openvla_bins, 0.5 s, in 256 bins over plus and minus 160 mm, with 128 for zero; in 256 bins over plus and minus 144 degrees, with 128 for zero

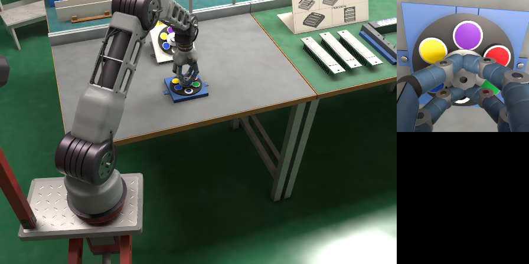R -51 -214 1642, -1 69 72, 91 -29 29, 0, tips 19 -5 146, 18 6 146, -18 7 146, -18 -4 146. Base. Camera 1084, 1 -70 -72

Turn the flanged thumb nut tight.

128 128 129 127 166 168 0 128 128 128 128 128 128 128 128 128 128 128 128 128 128 128
